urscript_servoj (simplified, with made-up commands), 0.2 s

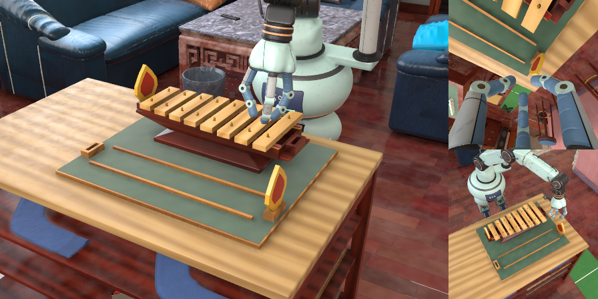R joints -22 43 51 -8 68 -67, 643 230 232, 20 -2 -98, 0 100 -2, 30, tips 0 -23 147, 20 11 146, -19 11 147. Torso joints 289. Base. Camera 1544 682 711, -75 -45 -49, -52 85 1
servoj([-0.3803, 0.7569, 0.8947, -0.1464, 1.1955, -1.1619])
rq_move(202)
set_thumb([0.000, -0.023, 0.147])
set_index([0.020, 0.011, 0.146])
set_middle([-0.019, 0.011, 0.147])
set_torso([0.289])
set_base([0.000, 0.000, 0.0000])

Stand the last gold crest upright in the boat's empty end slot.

servoj([-0.4202, 0.8707, 0.7023, -0.1439, 1.2650, -1.1324])
set_index([0.020, 0.012, 0.147])
set_middle([-0.020, 0.011, 0.147])
